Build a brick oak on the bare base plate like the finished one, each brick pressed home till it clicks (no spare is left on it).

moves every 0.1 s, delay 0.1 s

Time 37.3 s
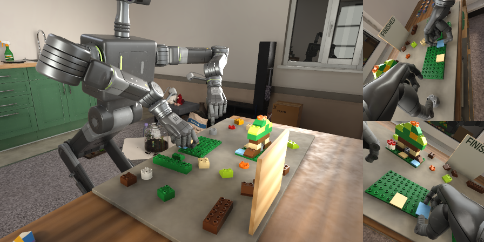C518 R502586442512598518582500443016t517525607i518567608m506545563r490543556l478542551e431508390 L531573481500600500498500600055t518496621i518405624m505446607r490460566l479461559e550513580

Lt500516502i506493502m502455519
Lt499506500i505497500m502474502
Lt500503500i503498500m500489500
hold
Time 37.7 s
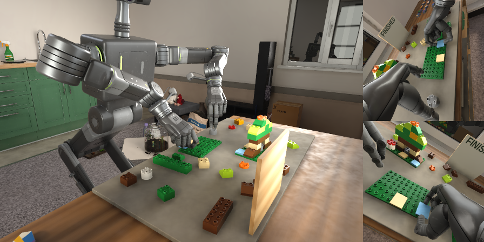C518 R502586442512598518582500443016t517525607i518567608m506545563r490543556l478542551e431508390 L531573481500600500498500600096t516511623i524395625m506398625r490460566l479461559e550513580

Lm500496500
hold
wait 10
R499500501501501499500 Lt499491502i500504501m500504500
R499501501501501498500 Lt499485502i500509501m500509500
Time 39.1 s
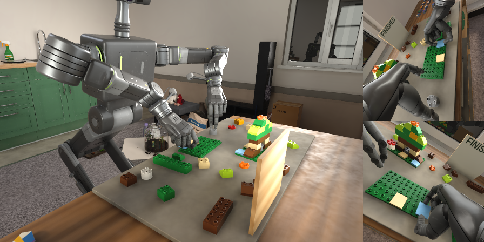C518 R503586442513597518582500443016t517525607i518567608m506545563r490543556l478542551e431508390 L531573481500600500498500600096t515511623i524398625m506395625r490460566l479461559e550513580

R498502501501501499500 Lt500484501i500510500m500512500
R499502501 Lt500488500m500512500
R499502501 Lt500490500m500512500
R500502500 Lt500488500i500505499m500512500
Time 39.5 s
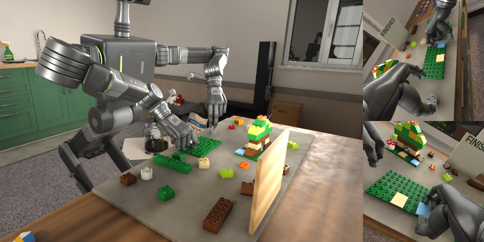C518 R502587443514597519581500442016t517525607i518567608m506545563r490543556l478542551e431510390 L531573481500600500498500600069t515493625i524408626m506410625r490460566l479461559e550513580

R499502500 Lt500488500i500511500m500512500
R499502500 L499499501t500496500i500511500m500512500
L501500505t500498500i500511500m500505500
L504501509t500498500i500505500m500504500
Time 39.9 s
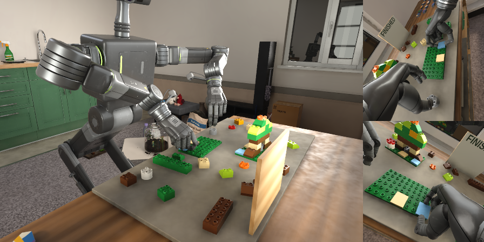C518 R502588443514597519581500442016t518525607i518567608m506545563r490543556l478542551e431510390 L531573481500600500498500600047t515484625i524420626m506424625r490460566l479461559e550513581

Rt499508496i501490495 L507503511i500505500
Rt500510496i502488495 L507504511i500502500m500503500
Rt500511495i502487494 L505504507t500491499i500505499m500506499r500499498l500500498
Rt500513494i502485493 L502503503t500499500i500501500m501500500r500500501l500500501
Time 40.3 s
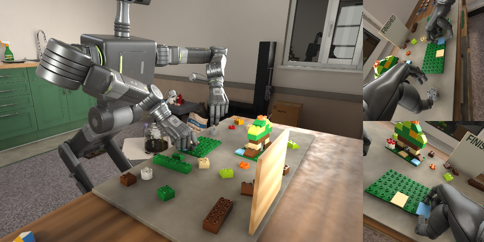C518 R502588443514597519581500442016t518525607i518567608m506545563r490543556l478542551e431510390 L534575485500600500498500600039t515480624i524425625m506427625r490460565l479461559e549513585

Rt500514493i502484492 L500502500m500498500l500500501
Rt501515493 L499501500e500498498
Le501495498
hold
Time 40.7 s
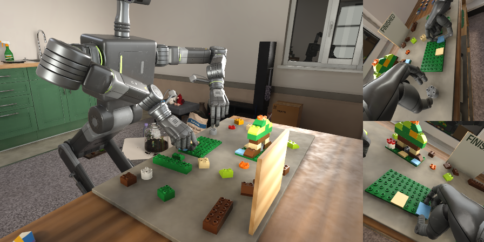C518 R502588443514597519581500442016t517525607i517567608m506545563r490543556l478542551e431510390 L534576485500600500498500600041t515480625i524425626m506425625r491460566l479461560e549513585

hold
hold
hold
R499499500t500508497i501491496 L499504500
R499498500t500499500i500499500 L499509500
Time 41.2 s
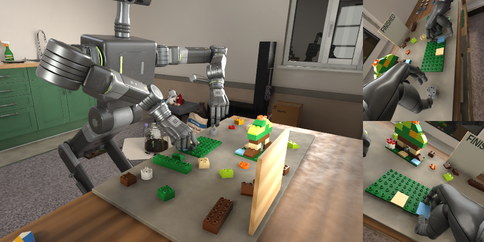C518 R502588443514597519581500442016t517525607i517567608m506545563r490543556l478542551e431511390 L534576485500600500498500600041t515481625i524425626m506425625r491460566l479461560e549513585

R499496500i500501500 L499514500
R499495500t500498500i500502500 L499516500
R499493501t500497500i500503500 L499514500
R498493501t500504499i501496499m500499512r500497510l501497509 L499508500500500500500t500497500i500504500m500503500
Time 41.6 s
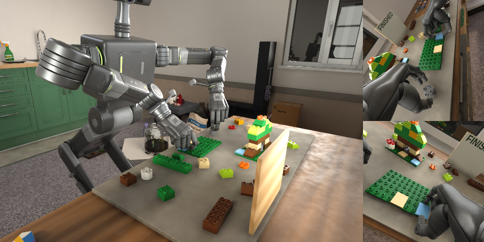C518 R502587443514597519581500442018t517523607i517568608m506545563r490543556l478542551e431510390 L534582485500600500498500600041t515481625i524425626m506425625r491460566l479461560e549516584

R498494501t500506499i501494499 L499503500t500494500i500506500m500505500
R499496501t500511500 Li500506500
R500498500499500501500t500503500i500496500 Lt500495500i500506500m500505500
R500500500t500501500e504496502 L499499500t500495500i500506500m500505500
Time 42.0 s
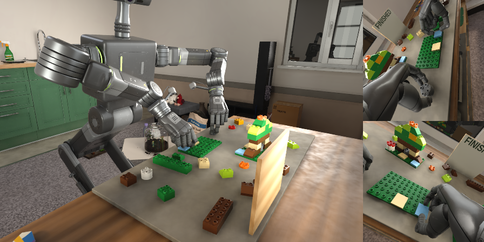C518 R502585443514597519581500442008t517530607i518563607m506544574r490540566l479539560e431509390 L534584485500600500498500600030t515475625i524431626m506429625r491460566l479461560e549516584

R499501500t500499500 Lt500500499i500502500m500505500
Rt500502500i500499500 Lm500505500
R499502501t500500499i500498500 Lt501491498i499506498m500502499r499500499
R499502500t501503498i501495498m500500498r500500499l500501498 Lt502478495i498511497m500506497r500500497l500500498
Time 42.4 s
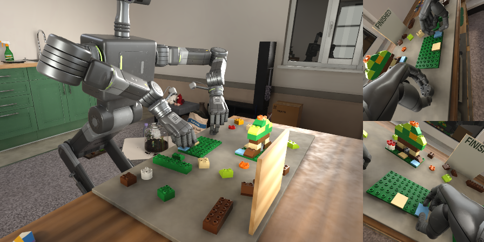C518 R502586443513598518581500442006t517531607i518561608m506544574r490540566l479539560e431508391 L534584485500600500498500600028t515476624i524433626m506434626r491460566l479461560e549516584

R499504500t500501500i500499500m500499500r501500500l500501500 Lt502472492i498513496m500509496r500500497
R499505500t500504499i500498498m500500499r500500499l500500499 Li498513496r500500497l501500497
R499507500t500501501i500502501m500500501r500500501l500500501 Li498514496m499511496r500500497
R498508500 Lt503475492i498515496r500500497l501499497
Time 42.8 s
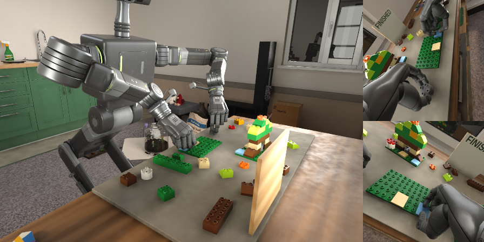C518 R502587443513597518581500442002t518534605i519558606m506543573r490540565l478539559e432510391 L534584485500600500498500600024t514473624i524434626m506434625r490460563l479461557e549516584

R498508500i499503503 Lr500500497
Rt499499502i499504502
Rt499498503i499504503 Lr500500497l500500498
Ri499504503 Lt503474491l500500498
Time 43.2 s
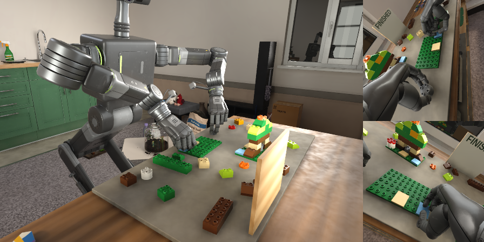C518 R502588443513597518581500442001t518535604i518559606m506543574r490540566l478539560e431510391 L534584485500600500498500600024t514473624i524434626m505434625r490460560l479460554e549516584

Ri499504503 Li498515495m500511495l500500498
R499504499t499496504 Lt504472490m500512495r500499498l500499498
R499501499i499505503 Li498516495
R499498499i499505503 L500496499500501500500t504471489
R499496500t499496504i499504503 L499489498r499498499l500499499
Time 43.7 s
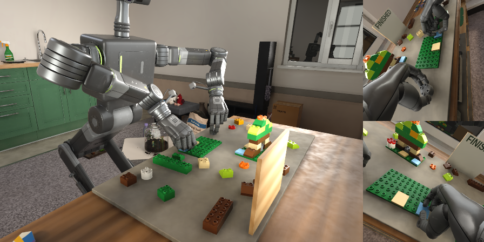C518 R502588443513597518581500442003t518534606i518561608m506544574r490540566l478539560e431510390 L534584485500600500498500600024t515473624i525435626m506434625r491459557l479459552e549516584

R499494501t499490504i498508502 L496482491500505500500t504470489i497517494m500513495
R499491501t498484501i498513499e501491501 L491476480500511500500
R498488498t499485499i499512498 L487478469500516500500t504469488m500514494r500499500
R497486494t499491498i499506497 L484485464500518500500
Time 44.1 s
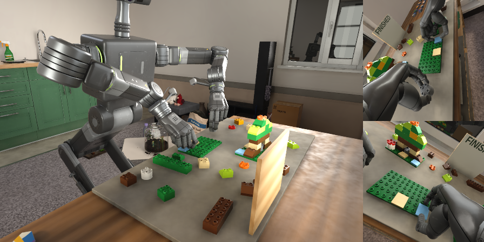C518 R502585443513598518581500442021t516522610i516572609m506544574r490540566l478539560e431507391 L532577480500600500509500600023t514473624i525435626m506434625r490458556l478458551e551512577

R493484485499500501500t500498498 L482491462500519500500t505468487i496518494
R488482473496500503500t500501498i500500499 L481493462500520500500t505467487m499515494
R483480462494500505500e464478493 L480494462500520500500
R479480455492500506500e460477495 L478498461499519500500
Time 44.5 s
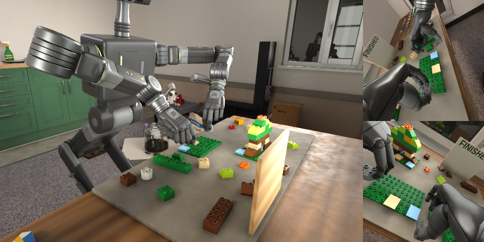C518 R499579435510598515581500442027t516518607i516576607m506544574r490540566l478539560e421501388 L525573465500600500535500594023t515472624i524434626m506434625r490457556l478458551e554512558

R478479454491500506500e458479496 L481505466499517500500
R478477455491500505500e459485499 L486513475500513500500
R480480460493500505500e459497499 L492515486500509500500
R484486467495500504500e466504499 L496511495499505499500
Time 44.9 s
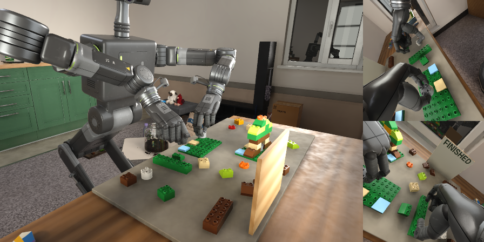C518 R490571416503600504581500442027t516518607i516576607m506544574r490540566l478539560e404495388 L518577452499600501555499584023t515472624i524434626m506434625r490457556l478458551e553516544

R488496478497500502500 L499508500499503499500
R494501488
R497503495 L500502501
R500502499
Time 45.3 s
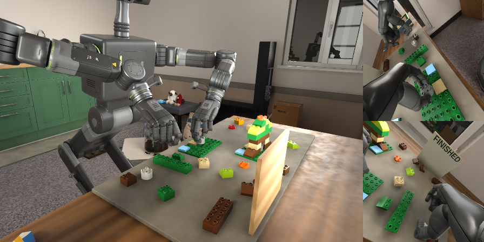C518 R486570407500600500581500442027t516518607i516576607m506544574r490540566l478539560e397497388 L517580451500600500558500581023t515473624i524434626m506434625r490457556l478458551e552518543

R500501501
hold
hold
hold
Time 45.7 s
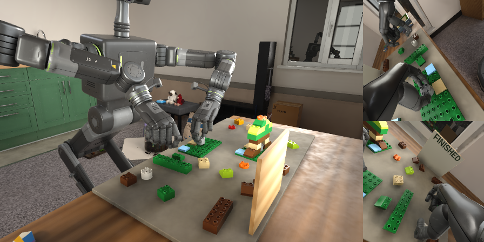C518 R486570407500600500581500442027t516518607i516576607m506544574r490540566l478539560e397498387 L517580451500600500558500582023t515473624i524434626m506434625r490457556l478458551e552518543

hold
hold
R500499502 L501499502
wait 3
Ri500500501
Rt501498504i500503506m500500504
Rt502491513i501512515m499502521
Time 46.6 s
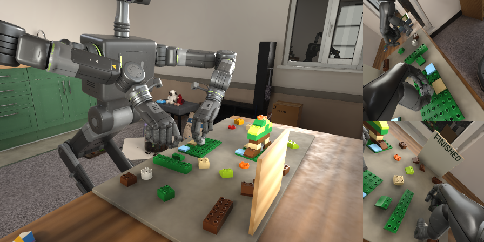C518 R486570407500600500581500442027t516518607i516576608m506544574r490540566l478539560e398498387 L518580451500600500558500582023t515473624i524434626m506434625r490457556l478458551e552518544

Rt502481517i503522516m498523542 Li497519493m500514494
Rt499475512i505523510m499555545
Rt498480504i505512503m501553528
Ri505505500m502536510
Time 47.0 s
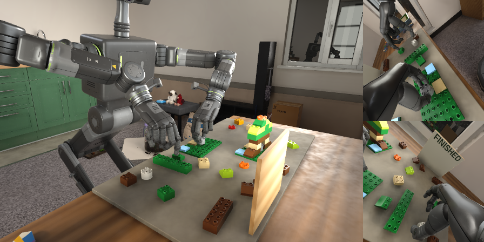C518 R486570407500600500581500442080t517495624i520602625m504578623r490540566l478539560e398498387 L518580451500600500558500582023t515473624i524434626m506434625r490457556l478458551e552518544

Rt499495499i503502499m501518500
hold
hold
Rt499507501i501500500m500498499 L500499501500499501500
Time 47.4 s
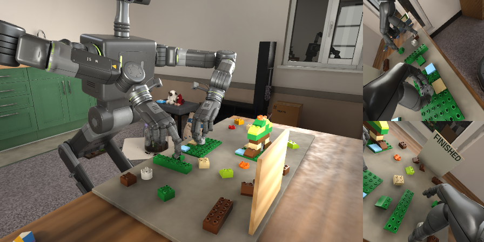C518 R486570407500600500581500442096t516488623i523602626m506606626r490540566l478539560e398498387 L518580451500600500558500582023t515473624i524435626m506434625r490457556l478458551e552518544

Rt499512502i501494500m500492500 L501500500500498501500
Rt500513501i500491500m500488500 L501503500
Rt500512500i500492499m500488500 L500506501500499500500
R495499497t500510500i500492499m500488500 L499507501
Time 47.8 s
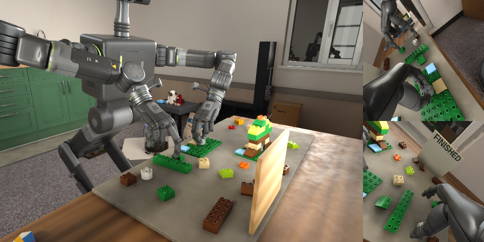C518 R486570407500600500581500442079t515500625i524593626m506596625r490540566l478539560e398498387 L518581451499600500556500583023t515473624i524435626m506434625r490457556l478458551e552519544

R488500492500501500500t500511500i500490500m500488500 L499507501
R476502485500503500500t500513500i500489500m500488500e467513502 L499508502
R467503479500505500500t500511500i500488500m500488500e457519506 L500510502
R461502473500505501500t500502500i500499500m500498500 L500509502
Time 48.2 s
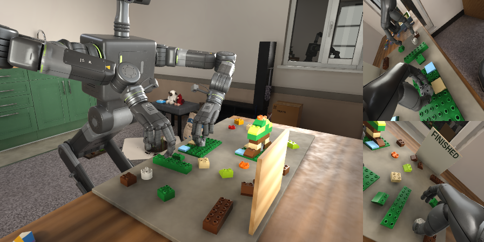C518 R479571403500600500580500440052t515514625i524581626m506581625r490540566l478539560e386502389 L518583451499600500556501583023t515473624i524435626m506434625r490457556l478458551e552520544

R460500472500505501500t501513498i500494499m500493498r500500498l501500498
R468505478500504500500t500502500i500497500m500497500r500500499l501500500
R479509486t500507499i500493499m500494499l501500499
R490510493t500496500i500499500m500500501r500500501l500500501
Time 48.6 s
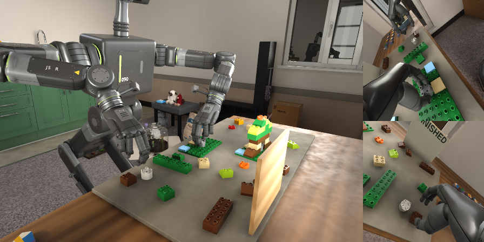C518 R465573393501600501576500435037t515522624i524575625m506574625r490540565l479539559e369509394 L518583451500600500556501583023t515473624i524435625m506435624r490457556l478458551e552520544

R496508497500501501500
R500504499
R501502500
hold
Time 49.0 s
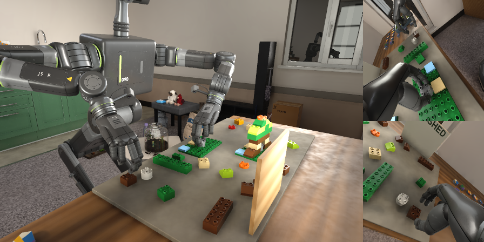C518 R463576392500600500575500434040t515519624i524574625m506575625r490540566l479539560e368509394 L518583451499600500556501583023t515473624i524435625m506435624r490457556l478458551e552520544

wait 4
R501499500
R502499500
hold
hold
